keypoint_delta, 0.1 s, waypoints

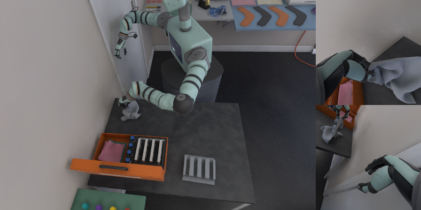R -309 789 1019, 0 100 0, -67 0 -74, 36, tips 13 15 104, 18 64 105, 4 64 105. L -266 884 647, -4 100 1, 100 3 4, 0, tips 14 -36 103, 18 -47 105, 3 -46 105. Base. Camera 1010, -6 80 59, 100 8 0

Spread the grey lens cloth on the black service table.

R500500500497500497503500504t500501500i500500500m500500500 L498476504503499501504500498t501485493i499511495m501506497 B500500500
